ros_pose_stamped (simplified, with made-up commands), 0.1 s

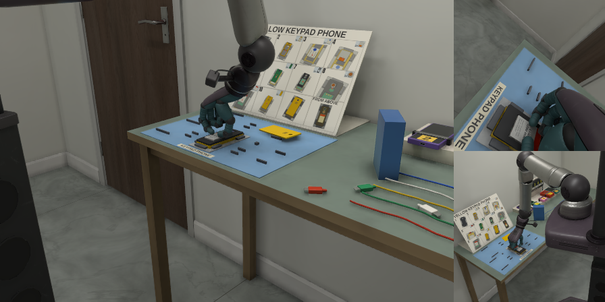R 433 -136 13, 0 0 -100, 32 95 0, 6, tips 17 32 106, 18 62 107, 7 43 74, -10 40 66, -21 39 59. Base. Camera -418 -607 366, 82 43 -37, 46 -89 -2
pose: {position: {x: 0.4327, y: -0.1357, z: 0.0130}, orientation: {x: 0.160, y: 0.987, z: 0.000, w: 0.002}}
gripper: {position: 0.0058}
thumb: {thumb_x: 0.0173, thumb_y: 0.0318, thumb_z: 0.1060}
index: {index_x: 0.0181, index_y: 0.0620, index_z: 0.1072}
middle: {middle_x: 0.0066, middle_y: 0.0432, middle_z: 0.0741}
ring: {ring_x: -0.0098, ring_y: 0.0405, ring_z: 0.0660}
little: {little_x: -0.0215, little_y: 0.0394, little_z: 0.0592}
base: {forward: 0.0000, left: 0.0000, turn_left: 0.000}

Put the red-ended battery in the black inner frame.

pose: {position: {x: 0.4324, y: -0.1358, z: 0.0065}, orientation: {x: 0.160, y: 0.987, z: 0.000, w: 0.001}}
gripper: {position: 0.0063}
thumb: {thumb_x: 0.0175, thumb_y: 0.0309, thumb_z: 0.1060}
index: {index_x: 0.0181, index_y: 0.0620, index_z: 0.1082}
middle: {middle_x: 0.0066, middle_y: 0.0433, middle_z: 0.0743}
ring: {ring_x: -0.0099, ring_y: 0.0403, ring_z: 0.0665}
little: {little_x: -0.0212, little_y: 0.0395, little_z: 0.0591}
base: {forward: -0.0002, left: -0.0001, turn_left: 0.000}
